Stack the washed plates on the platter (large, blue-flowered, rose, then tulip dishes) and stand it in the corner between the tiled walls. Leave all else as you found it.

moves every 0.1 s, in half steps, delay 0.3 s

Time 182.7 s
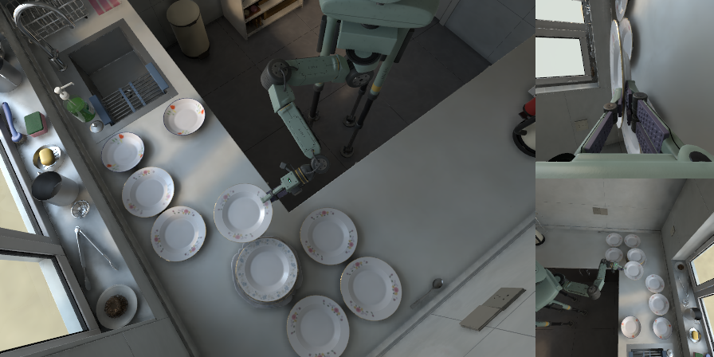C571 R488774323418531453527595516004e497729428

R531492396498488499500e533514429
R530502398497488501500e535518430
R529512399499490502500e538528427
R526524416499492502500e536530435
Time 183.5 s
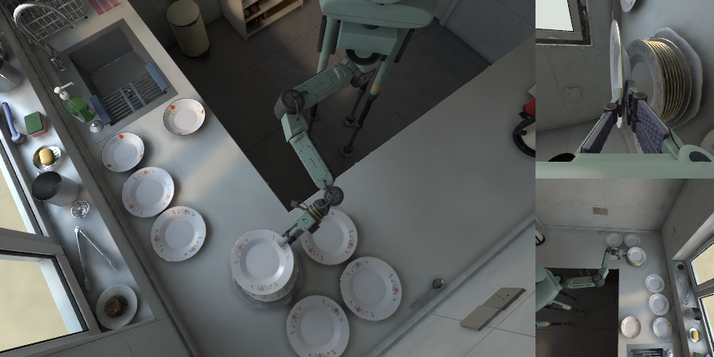C571 R503772282429536440527593524004e510737400

hold
R499498502496500503500
hold
R500498500497500505500
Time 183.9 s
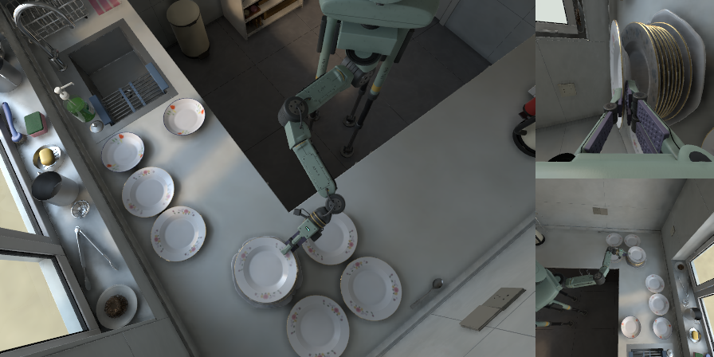C571 R504777278429536439527593524004e512739397

hold
hold
R500510500
R501520498499500502500
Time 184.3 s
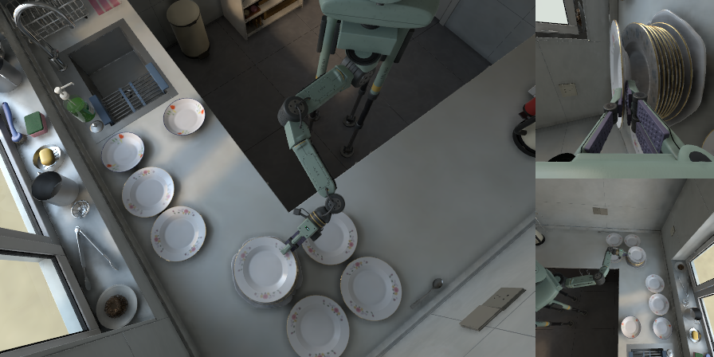C571 R504777277429534439526594523004e512740397

R501522498
R501514498
R500506500
R500504500500500500514
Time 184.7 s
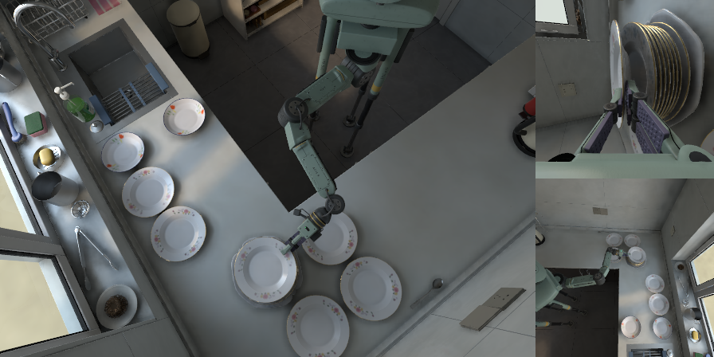C571 R504779277429535439526594523004e512741396

R500502500500500500511
hold
hold
R500500500501500498506
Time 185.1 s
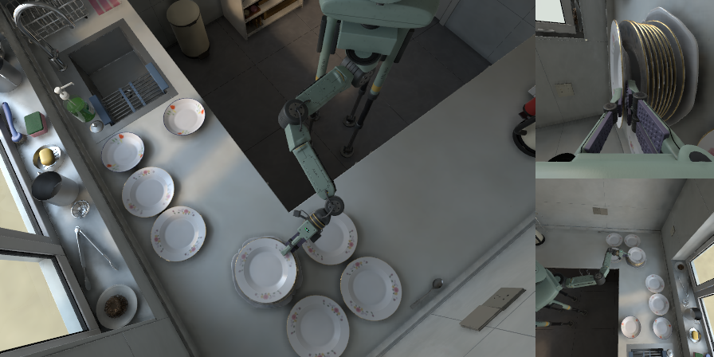C571 R504782277429536439527593524010e513743396

R497496498510500490500
R495492497520500477500
R495492497524500470500
R497496498525500468500
